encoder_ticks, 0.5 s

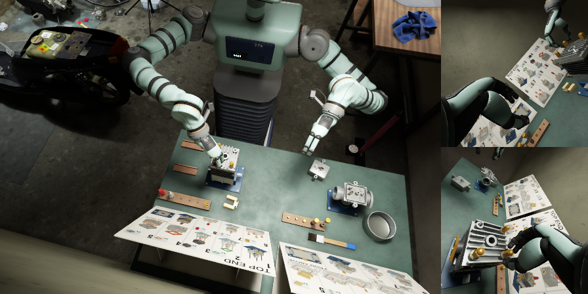R joints 103 47 -69 83 113 -72 29, 597 -20 207, 0 -1 -100, 62 79 -1, 17, tips 13 25 104, 20 54 105, 5 54 105. L joints 39 64 6 132 84 -92 60, 508 259 242, 41 -13 -90, -86 26 -43, 37, tips 12 -14 105, 17 -64 105, 4 -64 106. Torso joints 185. Base. Camera 933 93 969, -45 -12 -89, -24 97 -1
3225,2580,1259,2992,3334,1226,2372,17,13,25,104,20,54,105,5,54,105,2488,2778,2120,3546,3008,997,2732,37,12,-14,105,17,-64,105,4,-64,106,185,0,0,2048

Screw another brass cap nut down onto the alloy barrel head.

3172,2462,1402,2733,3636,965,1846,6,13,31,105,20,51,105,5,45,105,2489,2779,2118,3549,3008,995,2736,37,12,-14,105,17,-64,105,4,-64,105,185,0,0,2048
